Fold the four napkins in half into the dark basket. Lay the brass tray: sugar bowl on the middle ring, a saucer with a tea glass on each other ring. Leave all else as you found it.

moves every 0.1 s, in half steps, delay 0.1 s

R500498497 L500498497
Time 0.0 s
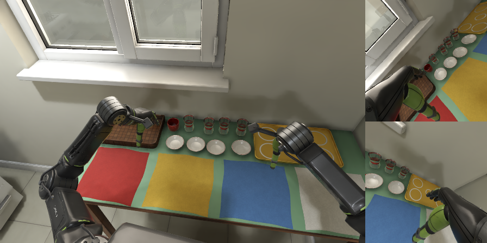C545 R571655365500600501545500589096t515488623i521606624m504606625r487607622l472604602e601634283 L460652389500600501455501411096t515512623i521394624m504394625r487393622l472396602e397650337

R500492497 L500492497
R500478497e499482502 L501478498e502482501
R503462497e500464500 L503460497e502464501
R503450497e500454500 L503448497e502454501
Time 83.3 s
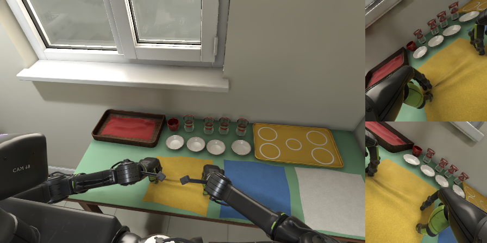C545 R512698362488599505513497599043t515508624i524552626m506580625r490540566l479539559e559628278 L464699371512599499476502403010t515470624i524447626m507442625r490460566l479461560e378674347

Rt500507500i500498499m500498500 Li500505499m500505500
Rt501512500i499498499m500496500r500500498l500500498 Lm500506500
Rt501515499i498496498m500494499r500500497 Li500503499m499506499
Rt501515499i499498499m500493499l501500497 Lm499507499
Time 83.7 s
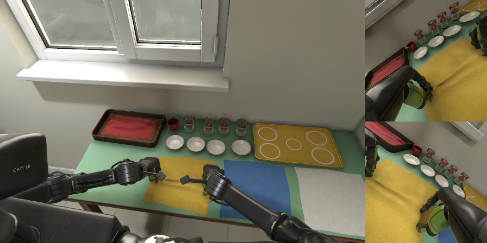C545 R512698362488599505513497599035t515512624i522545624m506579625r490540565l479539558e559628278 L464699371512599500476503403006t515469624i524452625m507445626r490460566l479461560e378674347

Rt500513499i500499500m500493499r500500497 Lm499507499
Rt500512499m500495500r500500497l501500498 Lt500496500i499501500m500503499
Rt500511499m500496500l500500498 Lt501491498i498504498m500504497r500499498l500500498
Rt500510499m500496500r500500497l500500498 Lt501488497i498505498m500505496r500500497l501500497
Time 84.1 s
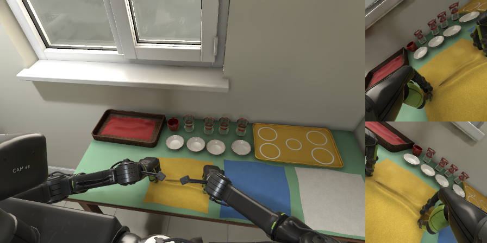C545 R512698362488599504513498599021t515521624i522542623m506571624r491540561l479540555e559628278 L464699371512599500476503403002t515468624i523454624m506449626r490460566l479461560e378674347

Rt500508499m500496500l500500498 Lm499506497
Rt500505499i500499500m500496500r500501497l500501498 Lr500500497l501499497
Rt500504499l500501498 Lm499505498r500500497
Rt500504499m500496499r499501498 Ll500500498
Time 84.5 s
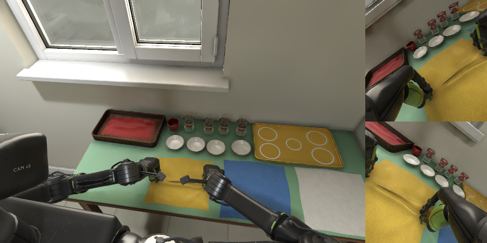C545 R512698362488599505513497599011t515529623i522543623m507569624r491540558l479540553e559628278 L464699371512599499476502403000t515468624i522457623m506450625r490460562l479460556e377674347

Rr499501499l500501499 Lr500500497l500500498
Rm499496500l500501499 Ll500500498
Rr500502499 Lr500500497l500499498
Rt500505499 Lr499499498l500499498
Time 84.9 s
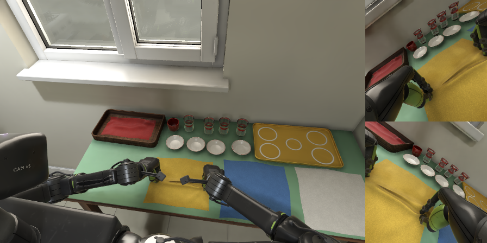C545 R512698362488599505513497599010t515529623i522542623m506566624r490542556l478542551e559628278 L464699371512599499476502403000t515468624i522457623m506450625r491460559l479460553e377674347

hold
Rt501507499m500496499 Lt501487496i499502499m499506497l500499499
Rt501515496i498495498m500492498r500500501 Lt502480493i498506497m499509495r500498499
Rt502520493i497493496m500490496 Lt503474490i497508496m499512494
Rt502520493i497492496m500491497r499500500
Rt502519493 Lr500499499
